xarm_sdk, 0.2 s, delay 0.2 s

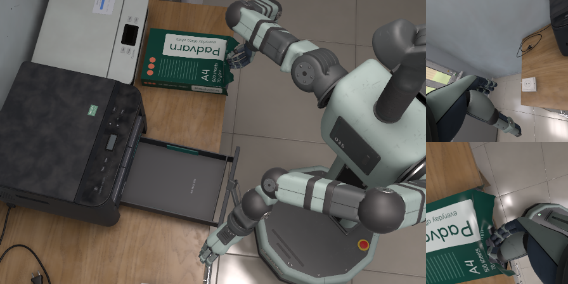R 41 -585 823, 82 -37 -44, -40 17 -90, 14, tips 13 26 105, 17 52 105, 4 52 106, -10 53 102. L 538 -32 1151, 0 0 -100, -100 0 0, 81, tips 13 10 103, 18 -89 104, 3 -89 105, -11 -90 102. Camera 751 200 2501, -25 -31 -92, -79 62 1
right.set_servo_cartesian([41.4, -584.8, 822.6, -115.8, -0.6, -114.0])
right.set_gripper_position(147)
right.move_thumb(12.6, 25.9, 104.6)
right.move_index(17.4, 52.4, 105.2)
right.move_middle(3.6, 52.5, 105.6)
right.move_ring(-10.1, 53.0, 102.3)
left.set_servo_cartesian([537.5, -31.8, 1151.1, 179.9, 0.1, -90.0])
left.set_gripper_position(850)
left.move_thumb(12.6, 10.3, 103.3)
left.move_index(17.8, -89.0, 104.3)
left.move_middle(3.4, -89.5, 105.3)
left.move_ring(-10.6, -90.1, 102.1)

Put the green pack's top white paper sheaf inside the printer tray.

right.set_servo_cartesian([51.2, -594.1, 832.5, -112.8, -0.7, -114.1])
right.set_gripper_position(184)
right.move_thumb(12.6, 25.1, 104.5)
right.move_index(18.4, 54.4, 106.2)
right.move_middle(3.6, 54.5, 105.6)
right.move_ring(-10.1, 55.0, 102.3)
left.set_servo_cartesian([538.3, -32.2, 1150.7, 180.0, 0.1, -90.0])
